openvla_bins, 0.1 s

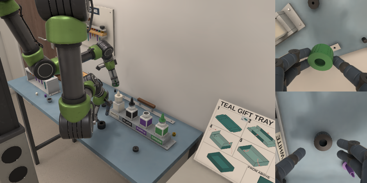R -188 130 1223, -3 87 49, -62 37 -69, 56, tips 0 -37 146, 12 36 147, -12 36 147. L -134 -60 1413, 26 89 38, -17 -34 92, 36, tips 0 28 145, 12 -26 146, -12 -26 147. Base. Camera 804, 3 -86 -50

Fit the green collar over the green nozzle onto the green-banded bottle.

128 129 129 128 128 128 115 128 128 128 128 128 128 128 128 128 139 133 113 129 126 127 45 128 128 128 128 128 128 128 128 128 128 128 128
